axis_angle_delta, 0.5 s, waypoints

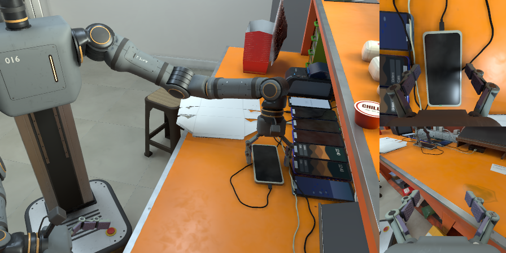R 641 41 52, 12 92 -38, 99 -13 0, 100. L 575 545 15, 26 -18 -95, -59 -81 -1, 99. Camera 1100 -26 650, -72 41 -56, 50 87 0

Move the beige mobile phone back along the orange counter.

right position: 0.0 -0.1 0.0; rotation: 0.95 0.04 0.31 0.3
left position: -1.5 -1.0 6.4
